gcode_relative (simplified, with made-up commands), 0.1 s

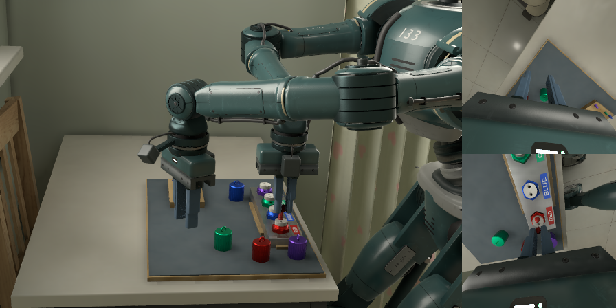R 346 104 87, 0 0 -100, -100 0 0, 10. L 541 210 116, 0 0 -100, 41 -91 0, 31. Base. Camera 625 1305 622, -13 -93 -33, -99 12 5

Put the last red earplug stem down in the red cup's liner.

T1 G91 G1 X0.0 Y0.0 Z0.0 A0.0 B0.0 C0.0 S7.4
